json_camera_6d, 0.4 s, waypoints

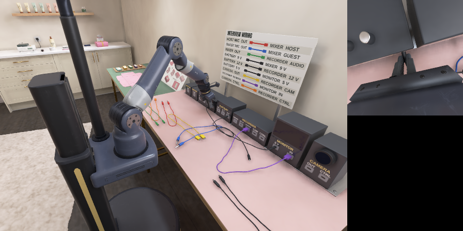R 250 -68 1197, 35 70 62, 46 45 -77, 10. Base. Camera 1429, -1 -86 -51
{"arm": {"position": [0.250, -0.068, 1.197], "rotation": [0.816, -0.555, 0.163, 0.459, 0.450, -0.766], "gripper": 0.010}, "base": [0.000, 0.000, 0.000]}

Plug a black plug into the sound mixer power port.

{"arm": {"position": [0.247, -0.067, 1.197], "rotation": [0.812, -0.563, 0.156, 0.459, 0.451, -0.765], "gripper": 0.029}, "base": [0.000, 0.000, 0.000]}
